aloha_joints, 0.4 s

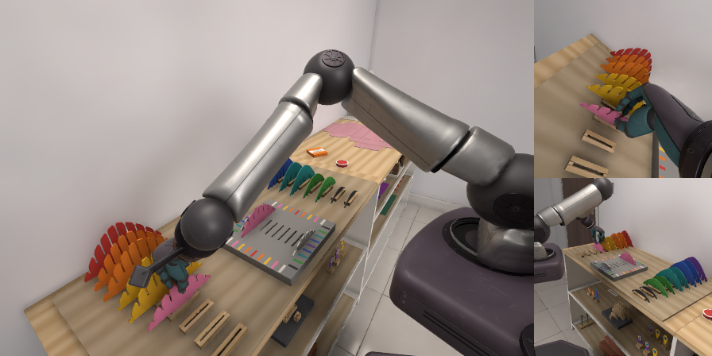R joints -15 65 62 96 -109 65 104, 437 438 82, 5 1 -100, 96 26 5, 13, tips 15 33 124, 24 61 126, 6 61 125, -10 40 66, -22 39 59. Torso joints 662. Base. Camera 14 503 524, 71 -52 -48, -61 -79 -5
[-0.267, 1.128, 1.081, 1.676, -1.906, 1.133, 1.817, 0.14, 0.015, 0.033, 0.124, 0.024, 0.061, 0.126, 0.006, 0.061, 0.125, -0.010, 0.040, 0.066, -0.022, 0.039, 0.059, 0.662, 0.000, 0.000, 0.000]

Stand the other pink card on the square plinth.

[-0.264, 1.127, 1.081, 1.677, -1.909, 1.130, 1.818, 0.03, 0.015, 0.038, 0.124, 0.024, 0.055, 0.126, 0.006, 0.056, 0.125, -0.010, 0.040, 0.066, -0.022, 0.039, 0.059, 0.662, 0.000, 0.000, 0.000]
